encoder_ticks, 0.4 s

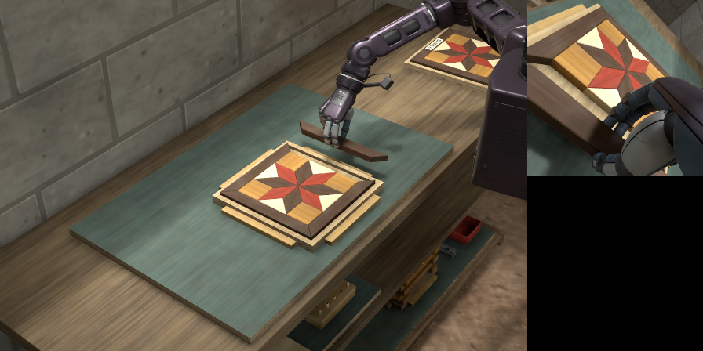R joints 94 53 -117 99 121 -39 -54, 472 -145 903, 0 0 -100, 18 98 0, 23, tips 13 21 104, 20 56 105, 5 57 105, -8 35 48, -18 34 44. Torso joints 674. Base. Camera -115 1262 1924, 39 -70 -60, -88 -48 -1
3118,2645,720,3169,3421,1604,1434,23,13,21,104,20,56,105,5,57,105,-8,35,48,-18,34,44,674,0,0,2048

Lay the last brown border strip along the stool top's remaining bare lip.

3105,2573,714,3175,3375,1654,1518,8,14,34,101,19,50,103,5,52,103,-8,35,48,-18,35,43,674,0,0,2048
